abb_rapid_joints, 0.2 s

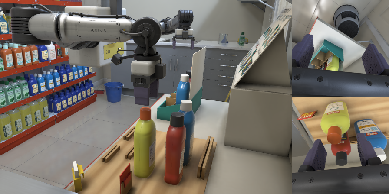R joints 122 74 -122 92 98 -88 15, 480 -530 240, 1 1 -100, -1 100 1, 60. L joints 86 71 -70 131 100 -103 -4, 369 320 268, 0 0 -100, 91 42 0, 94. Torso joints 364. Camera 716 -1134 461, -35 88 -32, 93 37 2
T_ROB_R: MoveAbsJ [122.0,74.4,-121.9,92.4,98.4,-88.1,14.9], vmax, fine, tool0;
T_ROB_R: g_MoveTo 60.4;
T_ROB_L: MoveAbsJ [86.2,71.5,-70.2,131.1,99.9,-102.9,-4.4], vmax, fine, tool0;
T_ROB_L: g_MoveTo 94.0;
Set_torso [364.0];

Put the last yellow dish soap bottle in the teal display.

T_ROB_R: MoveAbsJ [121.6,74.2,-121.5,89.8,98.2,-88.9,12.8], vmax, fine, tool0;
